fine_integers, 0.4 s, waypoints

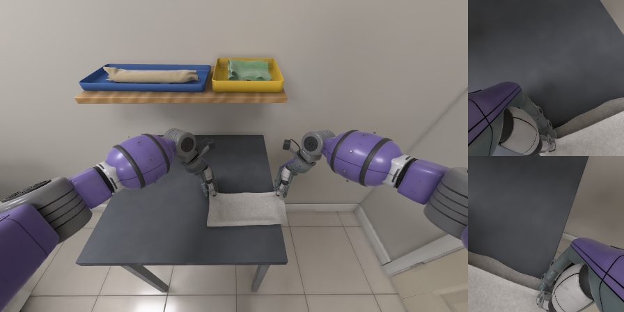R 522 -154 31, -58 34 -74, 79 0 -62, 0, tips 16 44 122, 21 56 125, 4 52 124, -13 53 122. L 524 70 31, -57 -35 -74, -79 -1 61, 0, tips 15 -43 125, 21 -55 126, 4 -52 125, -13 -53 122. Base. Head 0 45. Camera 167 0 560, 71 0 -70, 0 -100 0
52167,-15437,3057,-18127,-16101,2868,0,1630,4386,12216,2096,5624,12464,431,5188,12445,-1300,5349,12240,52407,6997,3110,18227,-16004,-2834,0,1514,-4348,12471,2129,-5454,12646,364,-5223,12480,-1279,-5289,12219,0,0,0,-8,7801

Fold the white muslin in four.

52203,-15730,3170,-18122,-16100,2868,2455,1518,2646,12441,2088,6683,12570,435,6749,12540,-1238,6605,12185,52408,7228,3227,18157,-16005,-2874,2571,1510,-2555,12468,2139,-6656,12519,383,-6750,12530,-1273,-6709,12132,22,-3,1,-7,7794
